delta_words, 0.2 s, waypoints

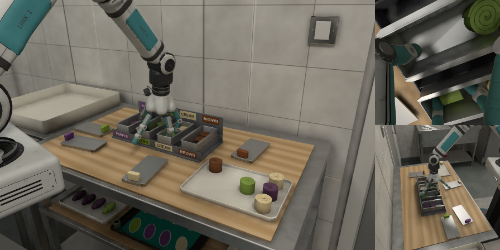R -105 438 982, -8 99 8, 94 10 -34, 78, tips 0 -47 147, 111 -36 131, 28 38 147, -27 38 147, -112 -37 129. Base. Camera 492, -1 39 92, 100 2 0

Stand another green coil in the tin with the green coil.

R right 1 near 2 cw 1 tipright 1 close 6t500503499i502499499m498498499r500498500l500501500 B500500500
